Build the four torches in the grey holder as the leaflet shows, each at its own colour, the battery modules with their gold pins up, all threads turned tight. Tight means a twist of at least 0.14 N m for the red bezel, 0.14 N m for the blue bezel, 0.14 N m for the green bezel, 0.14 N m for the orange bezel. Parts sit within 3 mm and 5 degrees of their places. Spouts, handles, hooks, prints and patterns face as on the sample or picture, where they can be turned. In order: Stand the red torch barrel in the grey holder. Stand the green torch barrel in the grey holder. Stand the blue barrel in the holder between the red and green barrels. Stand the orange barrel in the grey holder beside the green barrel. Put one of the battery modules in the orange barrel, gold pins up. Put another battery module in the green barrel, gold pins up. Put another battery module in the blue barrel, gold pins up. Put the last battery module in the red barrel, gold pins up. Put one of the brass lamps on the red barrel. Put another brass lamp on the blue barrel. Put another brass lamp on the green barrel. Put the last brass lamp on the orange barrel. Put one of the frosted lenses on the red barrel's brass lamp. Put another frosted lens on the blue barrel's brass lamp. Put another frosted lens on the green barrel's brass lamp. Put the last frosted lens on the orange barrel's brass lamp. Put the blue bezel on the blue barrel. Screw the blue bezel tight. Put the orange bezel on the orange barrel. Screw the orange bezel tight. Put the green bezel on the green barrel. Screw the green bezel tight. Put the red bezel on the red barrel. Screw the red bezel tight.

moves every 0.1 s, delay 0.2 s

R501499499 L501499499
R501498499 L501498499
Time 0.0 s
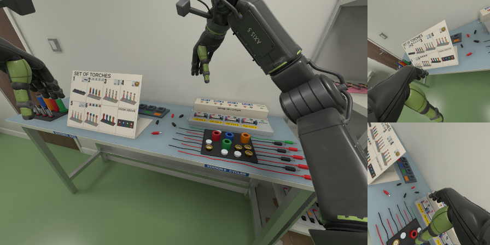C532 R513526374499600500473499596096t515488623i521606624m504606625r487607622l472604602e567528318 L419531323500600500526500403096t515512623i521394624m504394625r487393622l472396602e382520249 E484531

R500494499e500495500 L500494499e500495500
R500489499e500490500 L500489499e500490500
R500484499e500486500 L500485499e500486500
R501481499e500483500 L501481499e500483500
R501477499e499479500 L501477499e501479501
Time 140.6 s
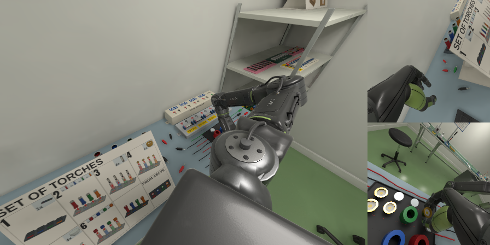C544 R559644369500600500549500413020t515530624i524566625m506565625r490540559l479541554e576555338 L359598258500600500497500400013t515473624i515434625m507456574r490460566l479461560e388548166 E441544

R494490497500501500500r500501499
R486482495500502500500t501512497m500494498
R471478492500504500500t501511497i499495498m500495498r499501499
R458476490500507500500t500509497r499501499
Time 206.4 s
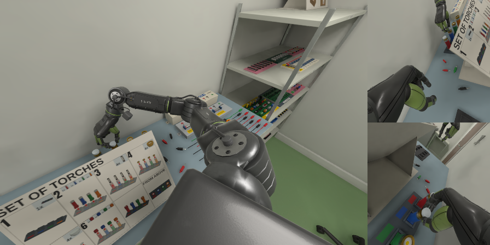C545 R419621343500600499422499437018t515530624i524565625m506563624r490543556l478542551e510583352 L360598258500600500497500400013t515473624i515434625m507456574r490460566l479461560e389548166 E441544

Rt501506498m500499500
Rt501507498
Rt501511497i499494499m500498500
Rt502515496i499492498m500496499
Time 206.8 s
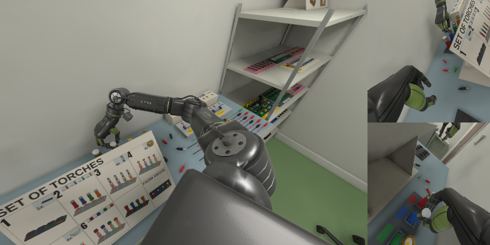C544 R419622343499600499422499437019t515529624i524564625m506562624r490543556l478542551e510583352 L360598258500600500497500400013t515473624i515434625m507456574r490460566l479461560e389548166 E441544

R501495499t502515496
R502490499t502514496
R501491500t502512497
R501496500t501511497i498492498m500496499
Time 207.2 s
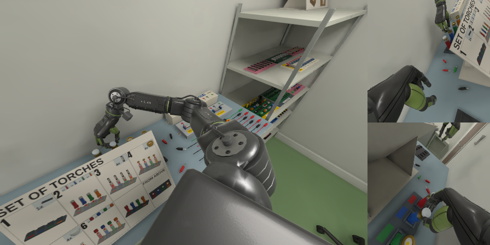C545 R419621343500600499422499437018t515530624i524564625m506563624r490543556l478542551e510583352 L360598258500600500497500400013t515473624i515434625m507456574r490460566l479461560e389548166 E441544

Rt501510497i498493498m500497499
hold
Rt501509498i499494498m500498499
R501504499t501508498
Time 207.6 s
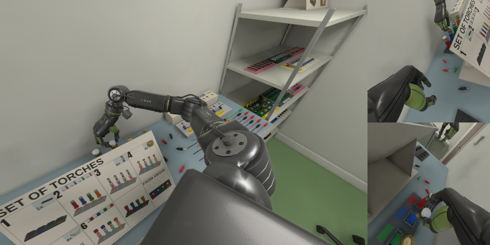C545 R419619343500600499422499437018t515530624i523564625m506563624r490543556l478542551e510582352 L360598258500600500497500400013t515473624i515434625m507456574r490460566l479461560e389548166 E441544

R500508499
R500506499t502510497
R501501499i499493498m500497499
Rt501511497
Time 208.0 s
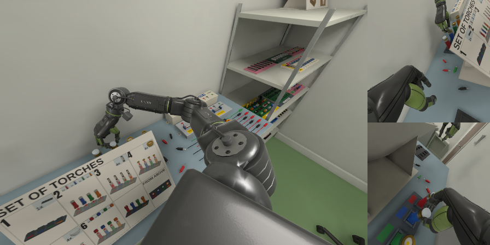C545 R419622343500600499422499437019t515530624i524564625m506563624r490543556l478542551e510583352 L360598258500600500497500400013t515473624i515434625m507456574r490460566l479461560e389548166 E441544

Rt501512497i498492498m500496499
Rt501510498i499493498m500497499
Rt501503499i500498499m500499499
R501499499500499500500t500499500i500501500m500501500
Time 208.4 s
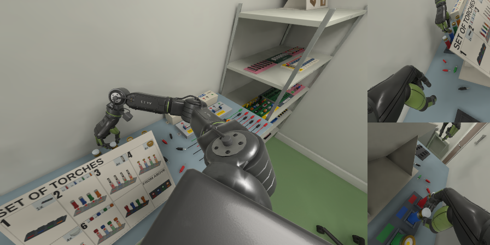C545 R419622343500600499422499437018t515530624i523564625m506563624r490543556l478542551e510583352 L360598258500600500497500400013t515473624i515434625m507456574r490460566l479461560e389548166 E441544

Rt500497500i500503500m500503500
R501497499500500500500t500495500i500505500m500505500
R502489500500501500500
R507481501500502500500m500504500r500499502l500499501
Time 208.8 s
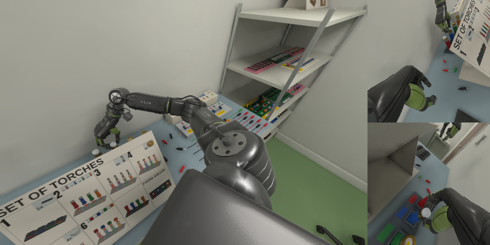C545 R419622343500600499423499437023t515527624i524567625m506565624r490543556l478542551e510583352 L360598258500600500497500400013t515473624i515434625m507456574r490460566l479461560e389548166 E441544

R524482505500505500500m500503501r500498506l501498505
R541489509500509500500t500499500r500499505l500499504
R554497512500511500500r500499503l501498504
R561504512500511500500i500501500r500498503l501498503
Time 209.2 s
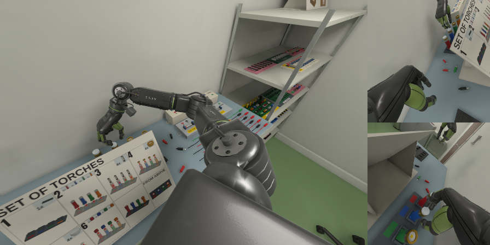C544 R426616345500600499419500441031t515524624i524570625m506570625r490541560l478540554e515581353 L360598258500600500497500400013t515473624i515434625m507456574r490460566l479461560e390548166 E441544

R562508512500511500500r500498503l501499503
R561510511499511500500r500499503
R560510511499511500500
R561511511500512499500l500500501
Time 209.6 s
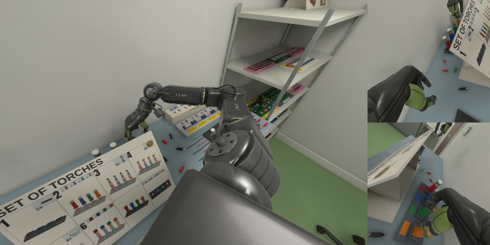C545 R451618350499600500410499456032t515523624i524571625m506570625r491539564l479539558e543572354 L359597258500600500497500400013t515473624i515434625m507456574r490460566l479461560e389548166 E441544

R561511510500514499500r500501501l500500501
R560511510500515500500
R560511511500516500500e523458475
R561510511500515500500e526475473
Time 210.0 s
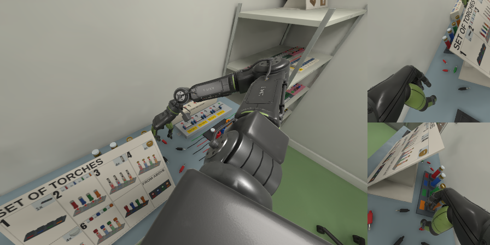C545 R478623355500600500403500474032t515523624i524571625m506570625r491540565l479539559e564546346 L359598258500600500497500400013t515473624i515434625m507456574r490460566l479461560e389548166 E441544

R560510511500511500500
R560511511500509500500
R561512511500508500500
R561512510500509500500
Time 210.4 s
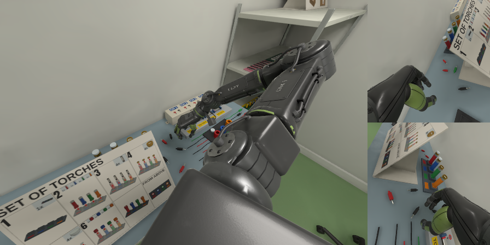C544 R505629361499600500400499494032t515523624i524571625m506570625r491540566l479539559e575533334 L359598258500600500497500400013t515473624i515434625m507456574r490460566l479461560e389548166 E441544

R560512509500515499500e522505473
R559512509500521499500
R556512509500527499500
R548512507500529499500
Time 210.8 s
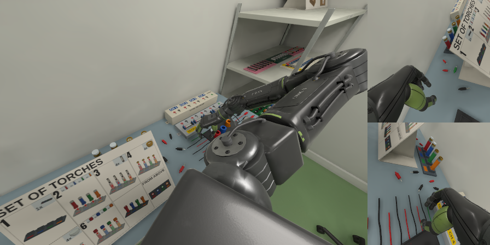C545 R532634365499600500401499514032t515523624i524571625m506570625r491540566l479539559e586534322 L359598258500600500497500400013t515473624i515434625m507456574r490460566l479461560e389548166 E441544

R533512504500522500500
R519511503500514500500
R508507501500507499500
hold
